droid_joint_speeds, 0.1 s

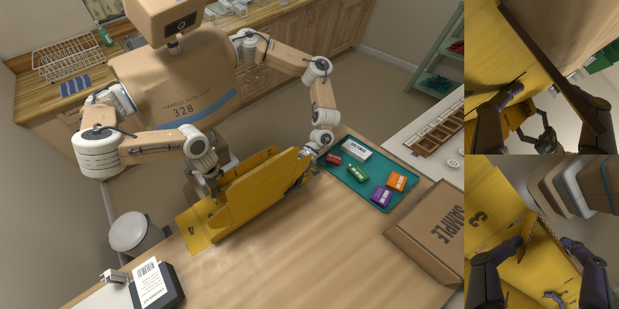R joints 109 10 -113 105 -60 19 45, 324 -84 915, -14 11 -98, -76 62 17, 57, tips 0 -37 145, 0 37 147. L joints 69 41 -89 80 -29 27 -76, 470 110 883, 13 -85 -52, 83 -19 52, 55, tips 0 36 146, 0 -36 146. Torso joints 498. Base. Camera 717 -182 1609, -55 25 -80, 54 83 -12

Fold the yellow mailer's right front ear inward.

[-0.16, -0.04, 0.21, 0.03, -0.09, -0.22, 1.05, 0.56, 0.000, 0.004, 0.011, 0.000, 0.000, 0.000, 0.00, 0.00, 0.00, 0.00, 0.00, 0.00, 0.00, 0.48, 0.000, 0.000, 0.000, 0.000, 0.000, 0.000, 0.000, 0.000, 0.000, 0.00]
